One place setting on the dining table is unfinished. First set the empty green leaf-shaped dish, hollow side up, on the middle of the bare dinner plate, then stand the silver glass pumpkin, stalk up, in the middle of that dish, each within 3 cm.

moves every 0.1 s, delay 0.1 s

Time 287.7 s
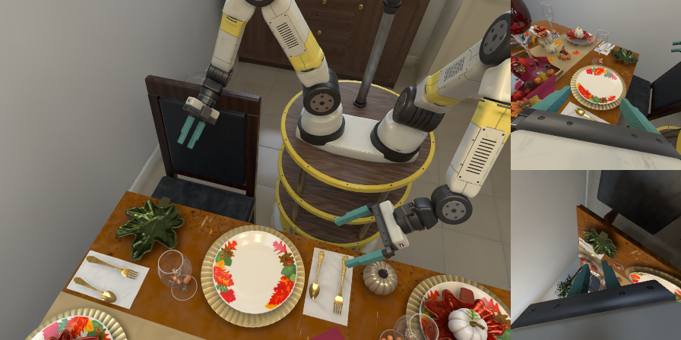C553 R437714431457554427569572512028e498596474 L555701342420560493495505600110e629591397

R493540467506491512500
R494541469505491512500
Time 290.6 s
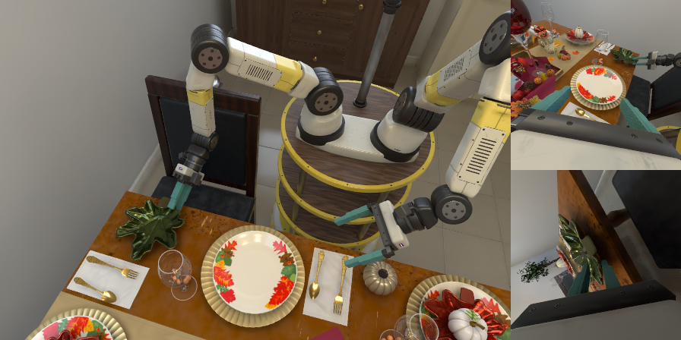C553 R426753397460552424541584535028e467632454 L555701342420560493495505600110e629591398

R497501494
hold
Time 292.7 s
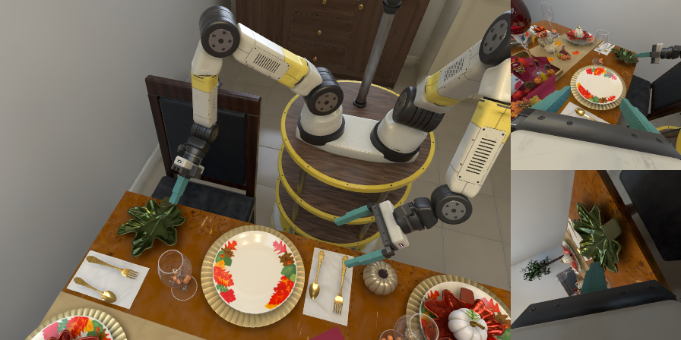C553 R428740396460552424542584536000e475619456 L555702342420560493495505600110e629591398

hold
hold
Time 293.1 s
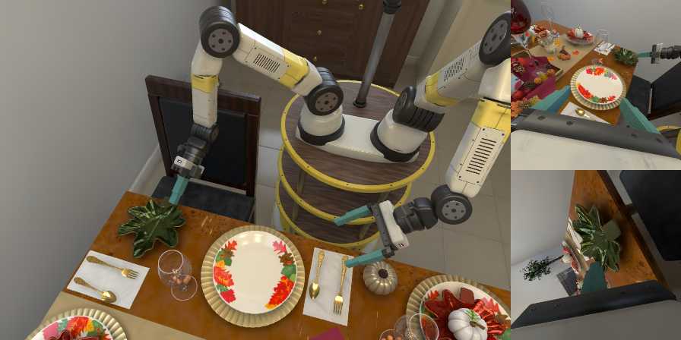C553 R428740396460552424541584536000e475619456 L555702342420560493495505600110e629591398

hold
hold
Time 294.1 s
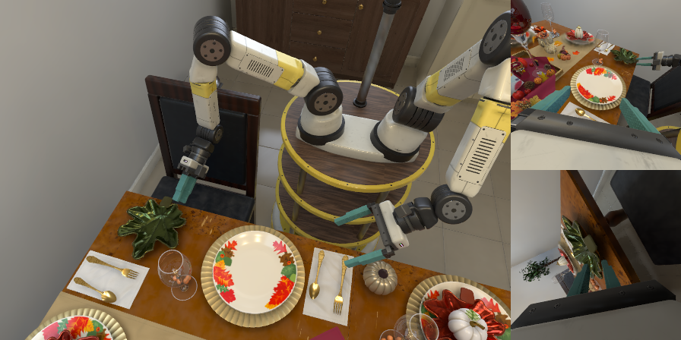C553 R430751403460551424542584535028e468630458 L555702342420560493495505600110e629591398

R495504488
R494503488
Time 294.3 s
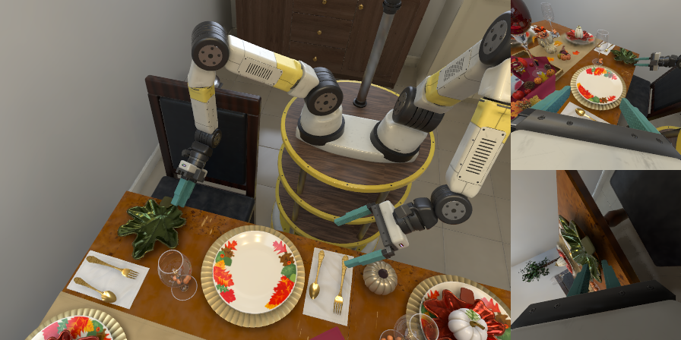C553 R428753399460551424542584535028e467631456 L555702342420560493495505600110e629591398

R495503489
R496503490
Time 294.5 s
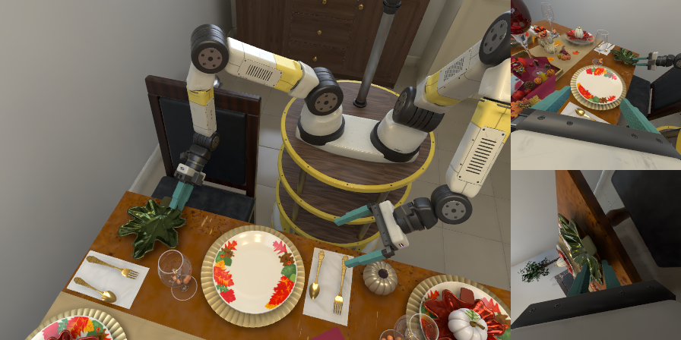C553 R427754397460551424542584535028e467632454 L555701342420560493495505600110e629591398

R498501495
R499499499
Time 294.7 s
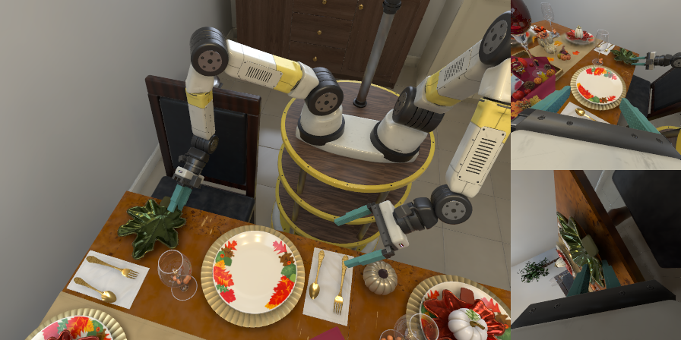C553 R426755395460551424542584535028e466633453 L555702342420560493495505600110e629591398

hold
hold
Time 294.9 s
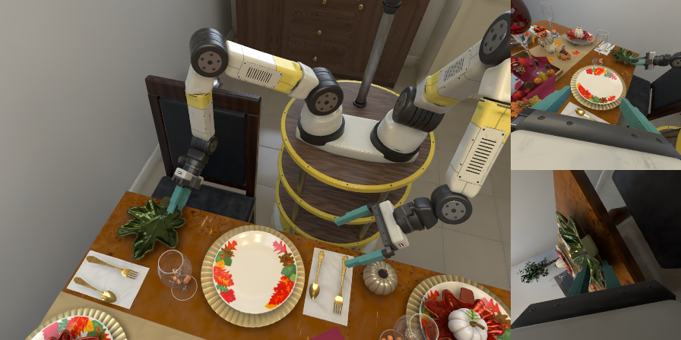C553 R426755395460551424542584535028e466633453 L555701342420560493495505600110e629591398

R501499500500500500472
hold
hold
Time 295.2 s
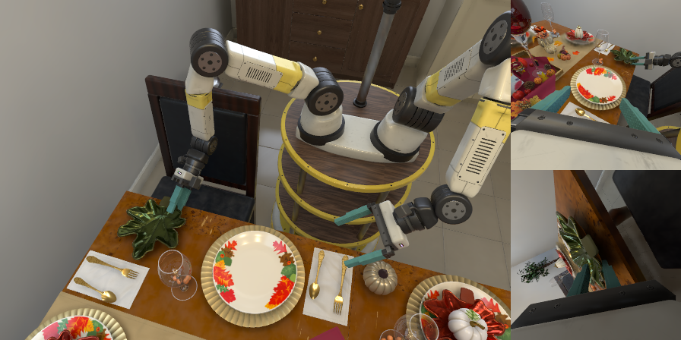C553 R426755395460552424542584535028e466633453 L555701342420560493495505600110e629591398

hold
hold
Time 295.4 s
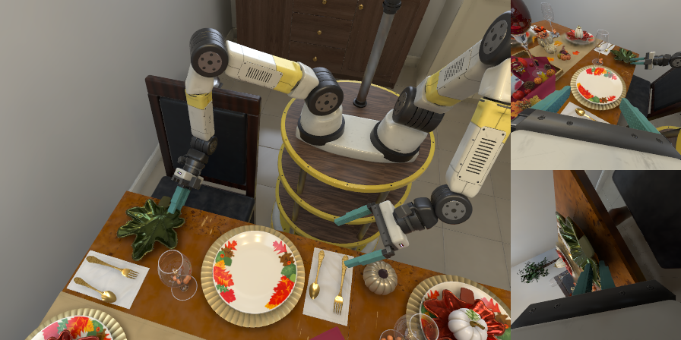C553 R426755395460552424542584535003e466633453 L555702342420560493495505600110e629591398

hold
R501496501
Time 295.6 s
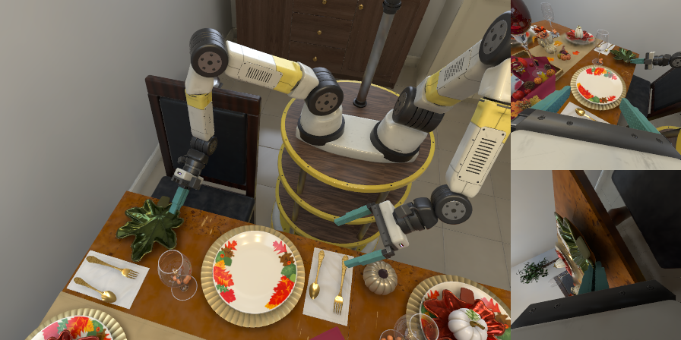C553 R426755395461552424542583535003e467633453 L555702342420560493495505600110e629591398

R502490501
R503482501
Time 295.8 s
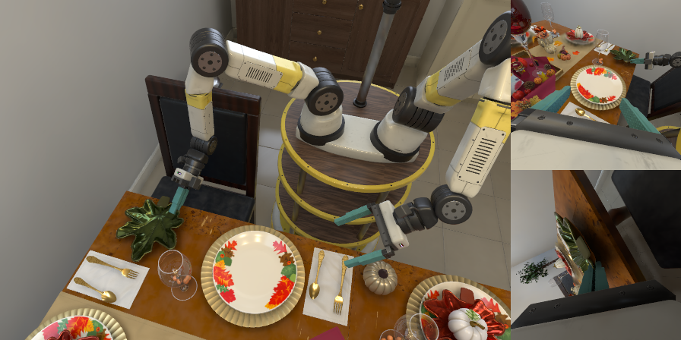C553 R426754395461552424542583536003e467631453 L555702342420560493495505600110e629591398

R506473502e511479507
R509469503
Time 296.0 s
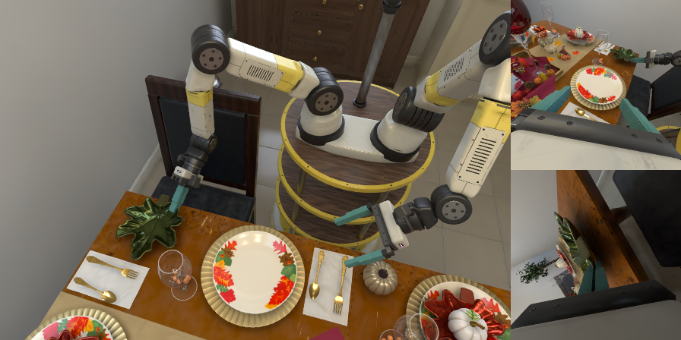C553 R427750395461552424543583536003e470626455 L555702342420560493495505600110e629591398

R508472503
R507480501
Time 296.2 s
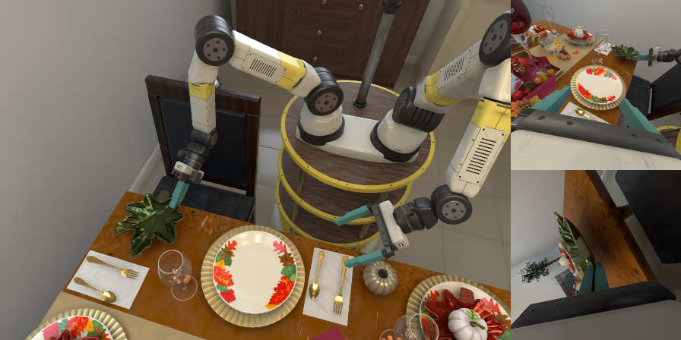C553 R428743396461552424542583536003e473621456 L555701342420560493495505600110e629591398

R504489501
R502496501
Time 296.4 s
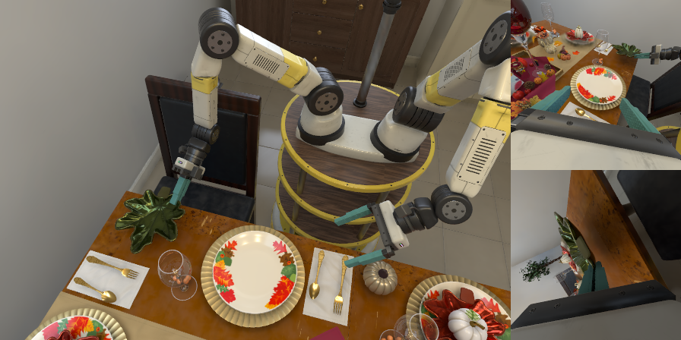C553 R430740396461552424542583536003e475619456 L555701342420560493495505600110e629591398

hold
hold
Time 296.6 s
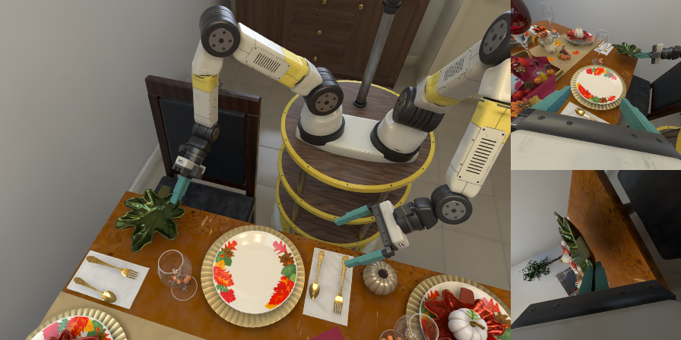C553 R430740396461552424542583536003e475619456 L555702342420560493495505600110e629591398

R510497502498498502500
R521497505498495502500
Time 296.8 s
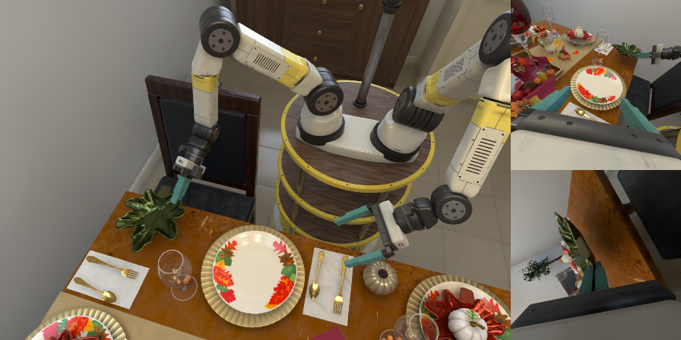C553 R430740396461552424542584535003e475619457 L555702342420560493495505600110e629591398

R534497509499492501500
R545497511499490501500
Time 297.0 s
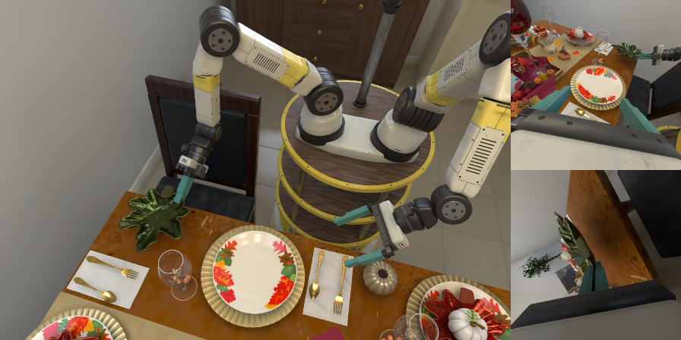C553 R436740397464551422540584537003e475618458 L555702342420560493495505600110e629591398

R552497512499488501500
R555497511499487501500e501497510
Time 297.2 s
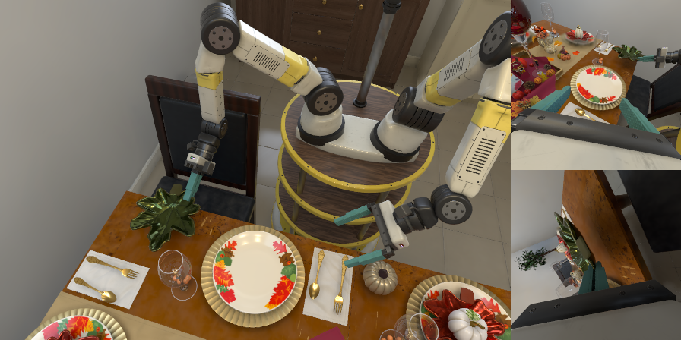C553 R446739400470551419536584540003e476617459 L555701342420560493495505600110e629591398

R556497507499486501500e501498508
R557498501499485501500e500500502
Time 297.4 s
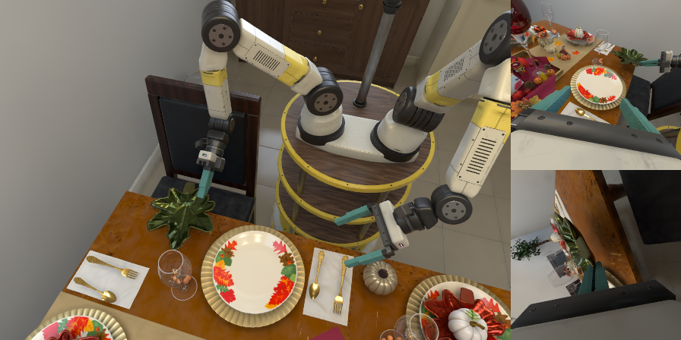C553 R461739402481550416530585544003e476617461 L555701342420560493495505600110e629591398

R555499490499484501500e499502494
R552500479499484500500e498504486
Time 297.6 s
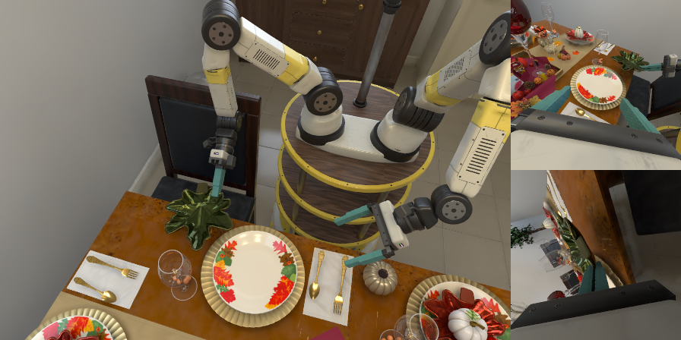C553 R470739401488550414526585546003e476617460 L555701342420560493495505600110e629591398

R546501469499484500500e499505478
R540501461499485501500e500506473
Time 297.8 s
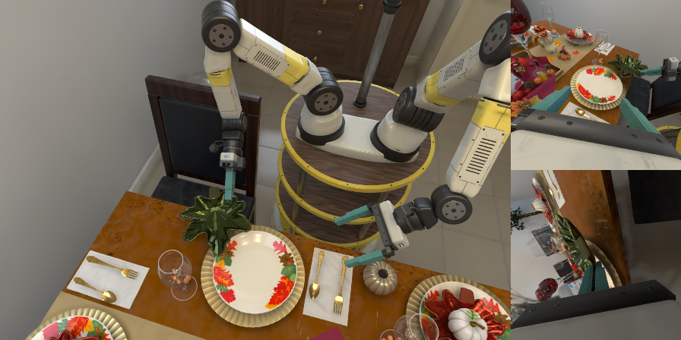C553 R483740393502550414519585550003e476618456 L555702342420560493495505600110e629591398

R533501456498486501500
R529501455498487501500
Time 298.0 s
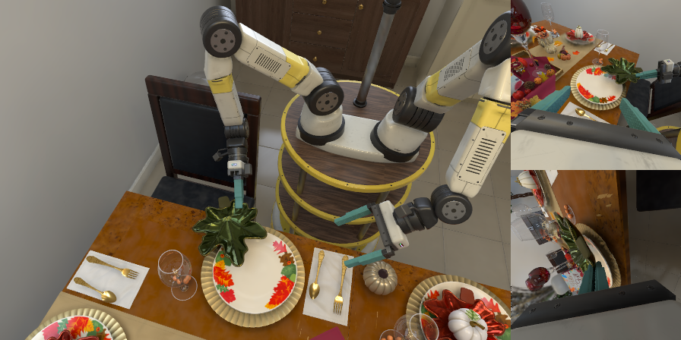C553 R490740383511550414513585551003e476619449 L555702342420560493495505600110e629591398

R527501456498487501500
R524503459498489501500
